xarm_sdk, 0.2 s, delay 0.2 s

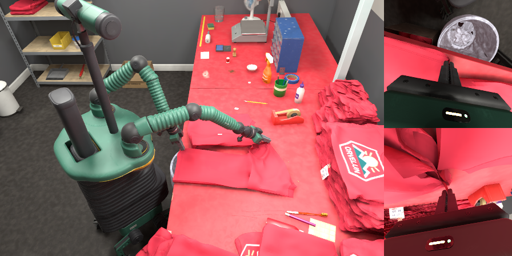R 785 -465 39, 73 -29 -62, 37 93 0, 3. L 351 -171 29, 21 -17 -96, 63 78 0, 2. Base. Camera -265 -1184 1275, 42 61 -68, 79 -61 -5
right.set_servo_cartesian([785.4, -464.8, 39.1, 179.8, 51.9, 158.0])
right.set_gripper_position(22)
left.set_servo_cartesian([351.2, -171.5, 29.2, -179.8, 15.9, 141.0])
left.set_gripper_position(16)
base.move(0.0, 0.0, 0.0)

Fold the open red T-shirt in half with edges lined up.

right.set_servo_cartesian([775.6, -472.8, 73.0, 180.1, 53.2, 157.7])
right.set_gripper_position(0)
left.set_servo_cartesian([346.3, -179.4, 59.0, -179.8, 17.5, 134.7])
left.set_gripper_position(0)
base.move(0.0, 0.1, 0.0)
